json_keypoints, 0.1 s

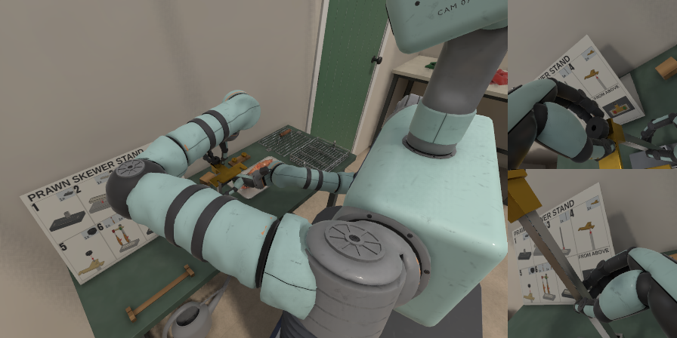R 459 -19 154, 20 93 -31, 98 -21 0, 7, tips 13 30 105, 21 50 105, 6 50 105. L 456 -14 297, -1 -1 -100, -99 -17 2, 26, tips 13 -20 105, 20 -57 106, 6 -59 105. Base. Camera 38 400 727, 44 -64 -63, -83 -56 -2
{"right": {"points": [434.2, -130.4, 190.7, 445.4, -16.1, 153.5, 471.8, -21.9, 153.6], "thumb": [13.2, 30.3, 105.0], "index": [20.7, 49.9, 104.9], "middle": [5.7, 49.8, 105.4]}, "left": {"points": [457.7, -13.6, 417.4, 433.4, -18.2, 297.8, 478.4, -10.5, 297.1], "thumb": [12.7, -20.1, 104.8], "index": [20.4, -57.4, 105.9], "middle": [5.6, -59.2, 105.5]}, "base": [0.0, 0.0, 0.000]}

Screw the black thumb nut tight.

{"right": {"points": [434.1, -131.7, 191.0, 448.8, -18.1, 153.9, 468.4, -22.3, 154.0], "thumb": [16.0, 48.4, 98.0], "index": [18.8, 43.9, 103.8], "middle": [4.1, 39.9, 100.4]}, "left": {"points": [457.3, -15.7, 418.9, 437.9, -21.0, 299.1, 473.8, -9.2, 298.8], "thumb": [12.7, -25.1, 104.8], "index": [20.4, -50.4, 105.9], "middle": [4.6, -59.2, 105.5]}, "base": [0.1, -0.1, 0.000]}
